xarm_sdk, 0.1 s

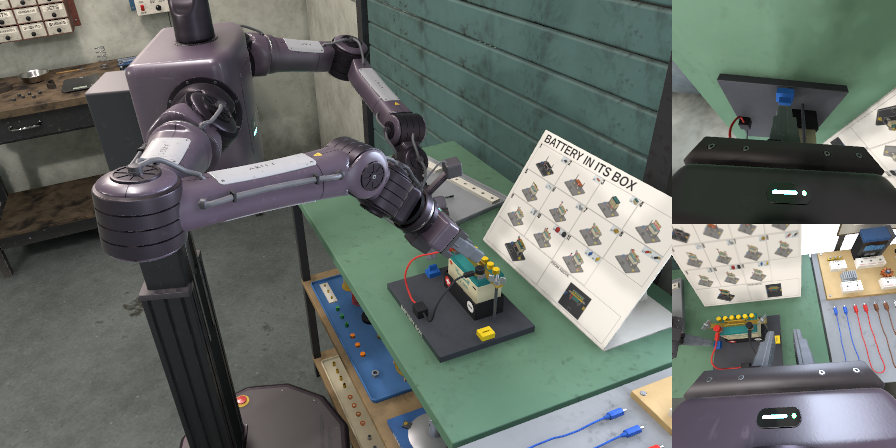R 494 -316 266, 68 19 -71, 27 -96 0, 26. L 482 -43 69, 15 -48 -87, 96 29 0, 0. Base. Camera 283 -1086 814, 0 85 -52, 100 -5 -8
right.set_servo_cartesian([494.3, -315.8, 266.4, -179.9, -44.7, 15.8])
right.set_gripper_position(198)
left.set_servo_cartesian([482.5, -42.7, 69.1, 180.0, 30.1, 107.1])
left.set_gripper_position(0)
base.move(0.0, 0.0, 0.0)

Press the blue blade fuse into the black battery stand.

right.set_servo_cartesian([494.5, -315.7, 266.1, -179.9, -44.7, 15.8])
left.set_servo_cartesian([480.8, -36.5, 66.2, 180.4, 31.5, 107.3])
left.set_gripper_position(224)
